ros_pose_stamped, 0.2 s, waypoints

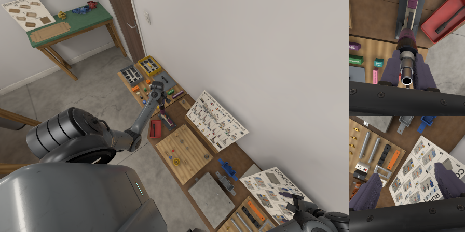R 511 -392 389, 0 0 -100, 74 67 0, 94. L 383 485 249, 0 0 -100, -100 -2 0, 26. Base. Camera 195 48 1053, 24 33 -91, 81 -59 0
right_pose: {position: {x: 0.5105, y: -0.3918, z: 0.3892}, orientation: {x: 0.405, y: 0.914, z: 0.002, w: 0.000}}
right_gripper: {position: 0.0940}
left_pose: {position: {x: 0.3832, y: 0.4850, z: 0.2494}, orientation: {x: 0.716, y: -0.698, z: -0.001, w: 0.001}}
left_gripper: {position: 0.0258}
base: {forward: 0.0000, left: 0.0000, turn_left: 0.000}

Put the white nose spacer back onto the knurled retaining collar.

right_pose: {position: {x: 0.5107, y: -0.3916, z: 0.3892}, orientation: {x: 0.405, y: 0.914, z: 0.002, w: 0.000}}
left_pose: {position: {x: 0.3832, y: 0.4851, z: 0.2465}, orientation: {x: 0.716, y: -0.699, z: 0.000, w: 0.001}}
left_gripper: {position: 0.0428}
base: {forward: -0.0001, left: 0.0001, turn_left: 0.000}
